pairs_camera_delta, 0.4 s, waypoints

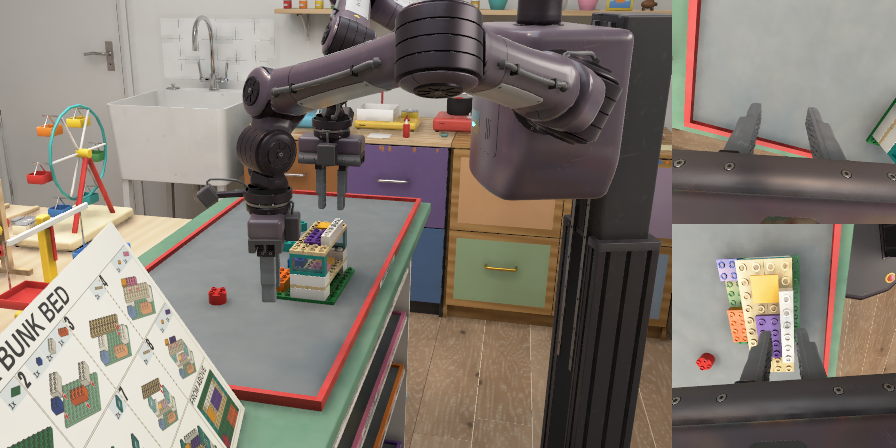R -8 -40 1263, -1 95 31, 98 7 -20, 23. L -97 93 1048, 0 95 31, 2 -31 95, 45. Base. Camera 530, 0 -95 -32

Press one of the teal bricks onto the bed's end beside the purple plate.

R: position x=-9 y=-24 z=+48 rotation rx=+0.0 ry=-13.1 rz=-4.5 grip=+18 | L: position x=+0 y=+0 z=+0 | base forward=+0 left=+0 turn_left=+0.0
